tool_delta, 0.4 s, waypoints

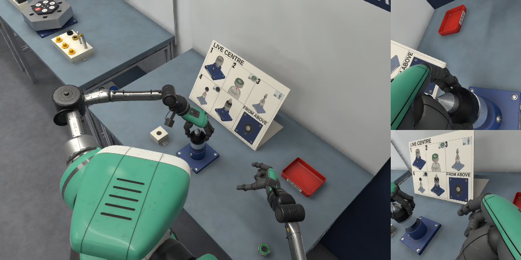R 172 969 571, -69 57 44, 54 1 84, 62, tips 15 -6 124, 15 99 125, 6 44 75, -10 40 66, -21 39 59. L 5 1035 790, -1 100 1, -99 -1 14, 50, tips 17 -15 124, 25 -80 125, 6 -80 125, -10 -41 57, -21 -40 52. Base. Camera 1170, 0 78 62, 100 0 0

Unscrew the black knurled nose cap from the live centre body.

R500501500500500500501t500500500i500500500m500500500r500500500l500500500 L498499499500500415485t502461488i497521496m500520495r499499499l500499499 B500500500
